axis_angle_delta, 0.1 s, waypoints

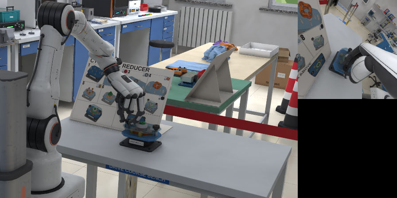R 545 -91 946, -1 0 -100, -10 -100 0, 20, tips 12 42 175, 34 83 177, 8 83 177, -14 60 80, -31 59 72. Base. Camera -1169 -852 1565, 89 36 -27, 39 -92 7

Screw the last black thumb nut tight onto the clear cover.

position: 0.0 0.1 -0.3; rotation: 0.40 0.27 0.88 0.9; gripper: 3.5; thumb: 0.7 -0.7 0.1; index: 0.0 1.2 0.1; middle: 0.0 1.2 0.0; ring: 0.0 -0.1 0.2; little: 0.0 -0.1 0.2
base: 0.0 0.0 0.0
